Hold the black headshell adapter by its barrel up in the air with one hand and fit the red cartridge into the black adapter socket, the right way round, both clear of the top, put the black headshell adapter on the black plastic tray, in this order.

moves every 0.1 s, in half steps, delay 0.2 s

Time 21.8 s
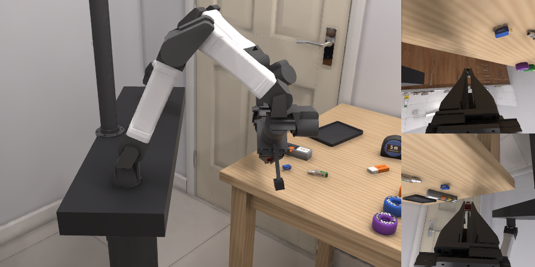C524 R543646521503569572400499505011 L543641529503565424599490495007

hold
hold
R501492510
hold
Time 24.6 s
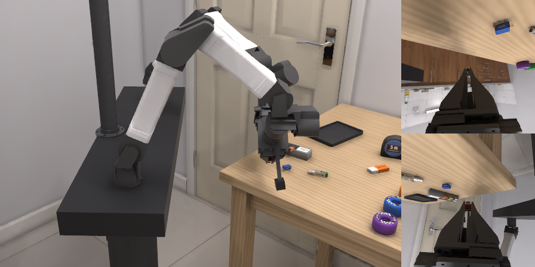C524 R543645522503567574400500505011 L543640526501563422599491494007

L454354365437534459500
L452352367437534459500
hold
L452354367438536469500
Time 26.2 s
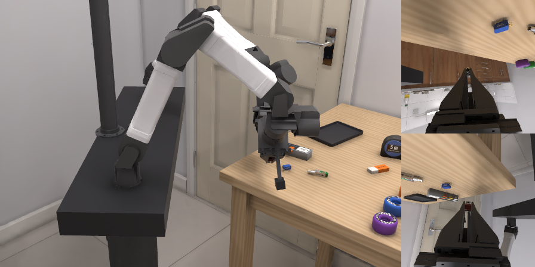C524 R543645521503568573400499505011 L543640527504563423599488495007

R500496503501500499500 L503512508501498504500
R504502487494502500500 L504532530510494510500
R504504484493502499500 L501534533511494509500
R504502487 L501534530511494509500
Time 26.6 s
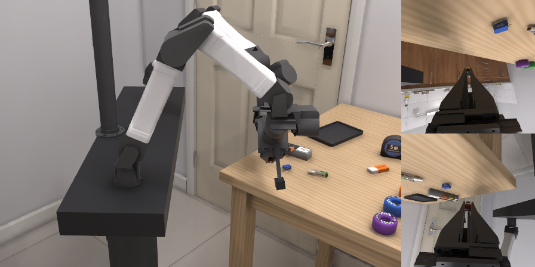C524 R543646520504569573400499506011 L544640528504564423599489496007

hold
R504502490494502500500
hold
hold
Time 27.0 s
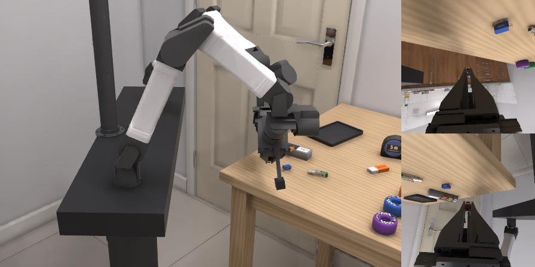C524 R543646520504569572400499506011 L544640528504564423599489496007

R503498500501500499500 L501520513506498506500
R500494511504498499517 L499510499500500503500
R500494511 L500508497
L501510499500500503500
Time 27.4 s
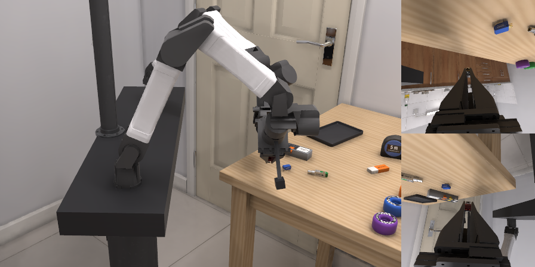C524 R543646521503569573400499505022 L544640528503564423599489495007

L500508500
R500498500503500500500
R501498493 L500500500500500500500
R501498484 L503500503
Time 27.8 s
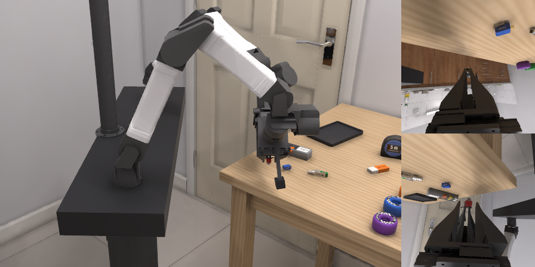C524 R543645521504568573400499505028 L544641527503564423599490495007

R502494470 L513496513499496499500
R492488463500500500540 L521492521499494499500
R465484470500500500540 L539492543499490499500
R439480481500500500540 L558490558497486500500
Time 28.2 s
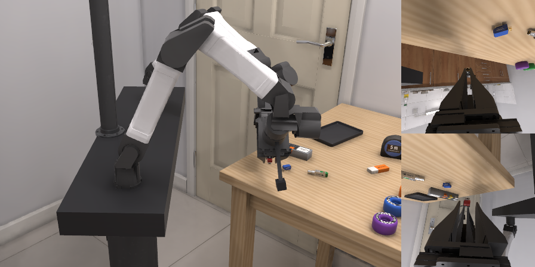C524 R543644516503568574400499505028 L545641529505564423599490497007

R419478490499500499540 L569492572497482500500
R417478495499500499540 L575492575496482499500
R432484500500500500540 L576496577499482499500
R455490500500500500540 L576500577500480500500
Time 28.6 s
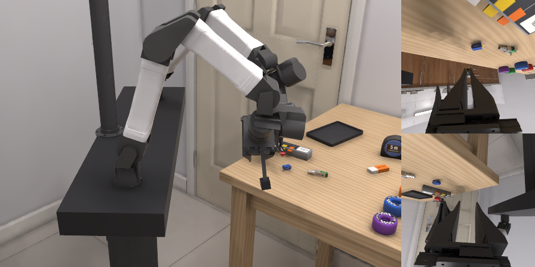C524 R529640514504568573400499505035 L558641543513563424599490509007

R476496501 L576500577499480501500
L576504579499480501500
L576508582499480501500
L573510579500480503500
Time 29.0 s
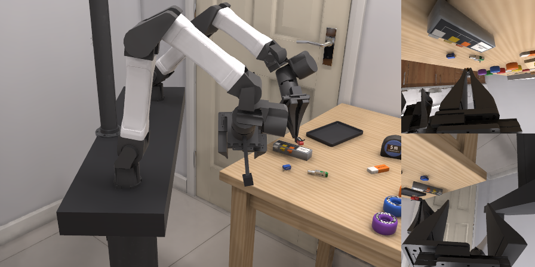C524 R523639515503568573400499505068 L573641558523563426597490522007

L572508575500480503500
L570504574499480501500
L572504575499480501500
L573504577497480503500
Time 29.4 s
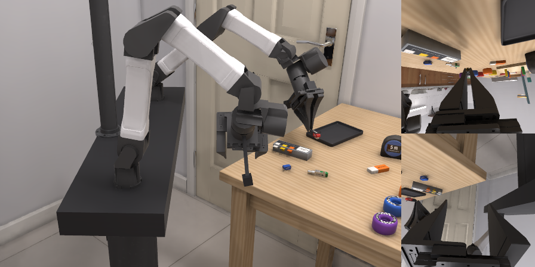C524 R523639514503568573400499505075 L587642573533563429593491535007

L569510575497482503500
L558518567500484503500
L539528548500488503500
L523536531500492503500
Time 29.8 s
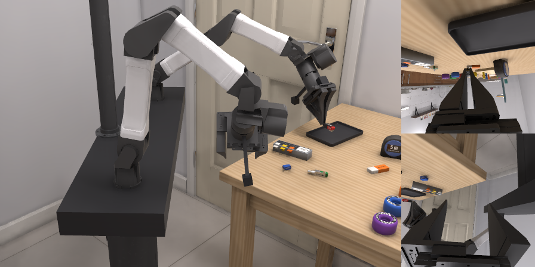C524 R523639514503568573400499505075 L600644587540562433589492546007

L510534516
L506524506
L501514501
hold
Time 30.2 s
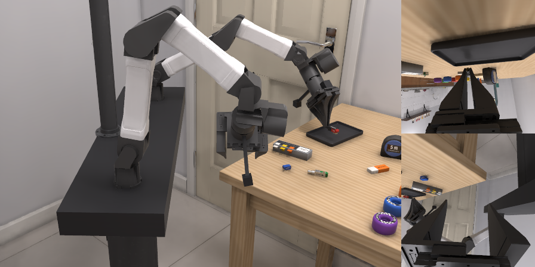C524 R523639514503568573400499505075 L603649592542563435587493549007

hold
hold
L499502501499500499500
L499498504
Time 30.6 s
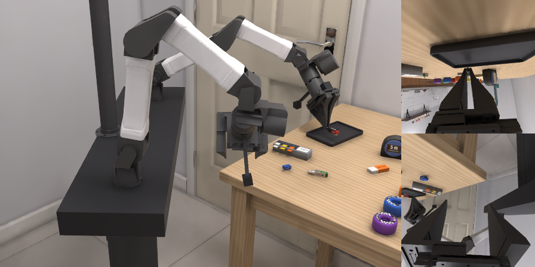C524 R523639514503568573400499505075 L603650591542563435587492549007

L494504506500500497500
L493506510
L494506511
L497504511
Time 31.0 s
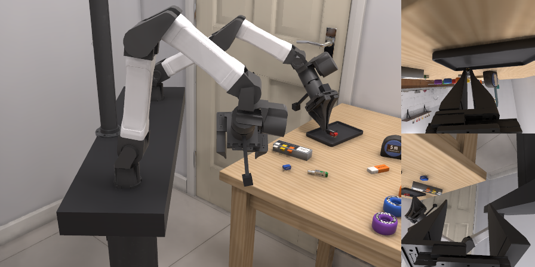C524 R523639514503568573400499505075 L602652593542563435587492549007

L499508507497500497500
L500516503499502499500
L499514501
L499514501501500501500
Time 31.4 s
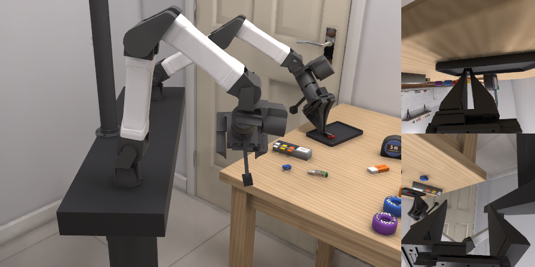C524 R523639514503568573400499505075 L601655594543562434587492549007

L497514503
hold
hold
L496514504501500504516
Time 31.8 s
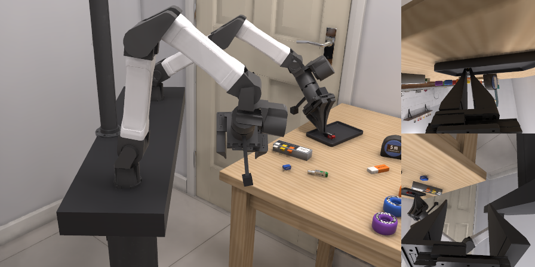C524 R523639514503568573400499505075 L601655594543562434587491548007

hold
hold
hold
L499504501500498500500
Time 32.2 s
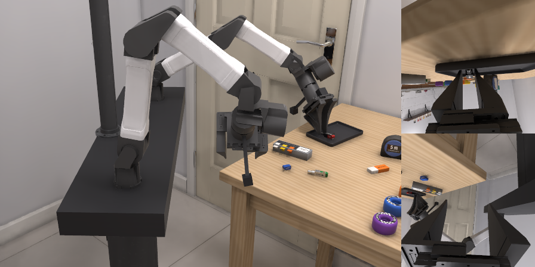C524 R523639514503568573400499505075 L601656594542562434587492548023

L497492503
L496480507
L493468504500500500500
L493460513
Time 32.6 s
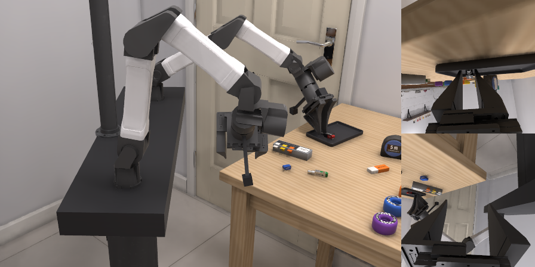C524 R523639514503568573400499505075 L601655594542562434587492549023

L491452523
L484442535500500497540
L473432547500500497540
L464428552500500500540
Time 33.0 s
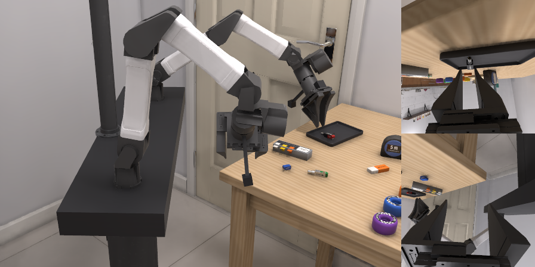C524 R523639514503568573400499505075 L599647598543562434587492549027

L463428554500500500527
L466440545
L473456532
L484472518
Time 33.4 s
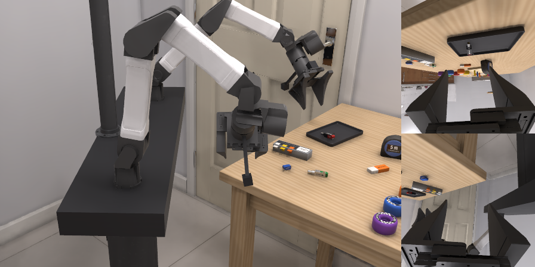C524 R523639514503568573400499505075 L592634608543562435587491549075

L491484508
hold
hold
hold
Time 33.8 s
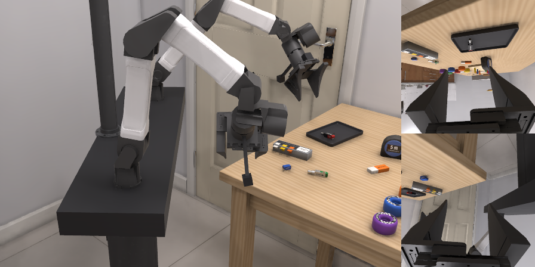C524 R523639514503568573400499505075 L590631610543563435587492549075

hold
hold
hold
hold
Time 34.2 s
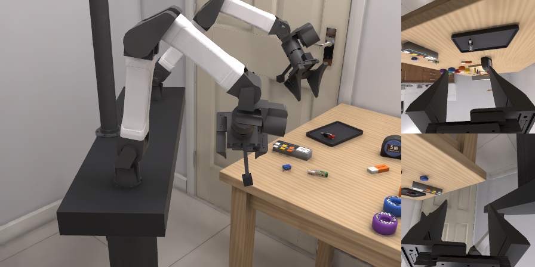C524 R523639514503568573400499505075 L590631610543563435587492549075

hold
hold
hold
hold
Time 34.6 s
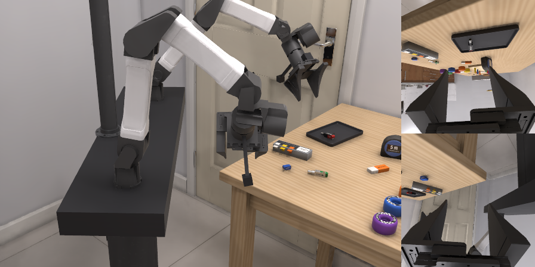C524 R523639514503568573400499505075 L590631610543563435587492549075

hold
hold
hold
hold
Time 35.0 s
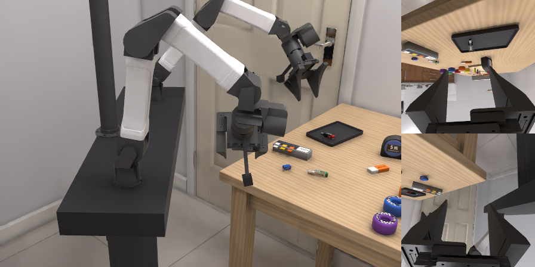C524 R523639514503568573400499505075 L590631610543563435587492549075

hold
hold
hold
hold
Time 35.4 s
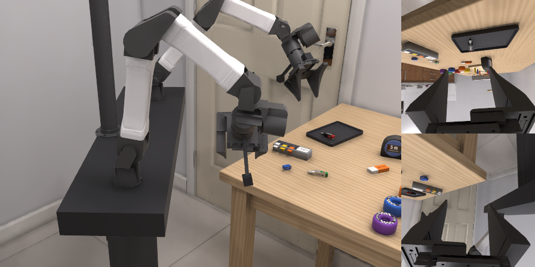C524 R523639514503568573400499505075 L590631610543563435587492549075

done
